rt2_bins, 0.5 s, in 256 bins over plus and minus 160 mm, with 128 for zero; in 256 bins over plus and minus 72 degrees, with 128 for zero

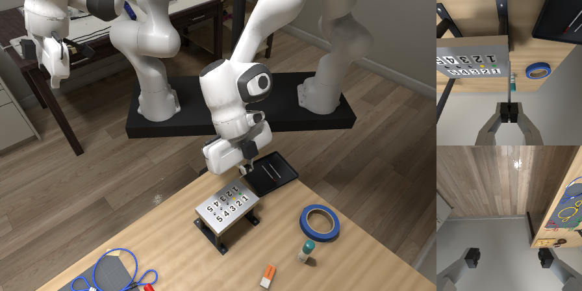R 369 -560 383, 21 -31 -93, 82 57 0, 80. L 561 -57 195, 43 30 -85, -57 82 0, 2. Camera 1019 -168 799, -67 5 -74, 7 100 0

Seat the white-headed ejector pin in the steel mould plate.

0 128 128 128 128 128 128 0 164 84 128 152 96 129 254
